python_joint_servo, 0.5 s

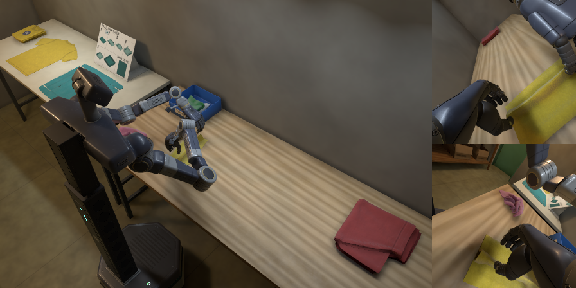R joints 40 57 -82 102 82 -77 -43, 381 -37 893, 1 -5 -100, -15 99 -5, 39, tips 15 21 124, 21 74 125, 4 75 125, -12 72 122, -28 74 109. L joints 11 57 -46 58 70 -79 -56, 570 -2 892, 1 -4 -100, -11 99 -4, 35, tips 15 -22 124, 21 -72 125, 4 -72 125, -13 -72 122, -28 -74 109. Torso joints 574. Base. Camera -460 -1228 2305, 50 52 -69, 68 -73 -6
right.servo_j([0.702, 1.001, -1.439, 1.777, 1.430, -1.345, -0.753])
right.gripper.move(0.039)
right.move_thumb(0.015, 0.021, 0.124)
right.move_index(0.021, 0.074, 0.125)
right.move_middle(0.004, 0.075, 0.125)
right.move_ring(-0.012, 0.072, 0.122)
right.move_little(-0.028, 0.074, 0.109)
left.servo_j([0.184, 0.996, -0.804, 1.010, 1.228, -1.373, -0.976])
left.gripper.move(0.035)
left.move_thumb(0.015, -0.022, 0.124)
left.move_index(0.021, -0.072, 0.125)
left.move_middle(0.004, -0.072, 0.125)
left.move_ring(-0.013, -0.072, 0.122)
left.move_little(-0.028, -0.074, 0.109)
torso.move(0.574)
base.move(0.000, 0.000, 0.000)

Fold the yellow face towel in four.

right.servo_j([0.731, 0.937, -1.487, 1.647, 1.460, -1.303, -0.979])
right.gripper.move(0.023)
right.move_thumb(0.016, 0.035, 0.122)
right.move_index(0.021, 0.065, 0.124)
right.move_middle(0.004, 0.069, 0.124)
right.move_little(-0.028, 0.073, 0.109)
left.servo_j([0.184, 0.902, -0.840, 1.045, 1.122, -1.273, -0.874])
left.gripper.move(0.028)
left.move_thumb(0.015, -0.023, 0.124)
left.move_index(0.021, -0.070, 0.125)
left.move_middle(0.004, -0.069, 0.125)
left.move_ring(-0.013, -0.071, 0.122)
left.move_little(-0.028, -0.072, 0.109)
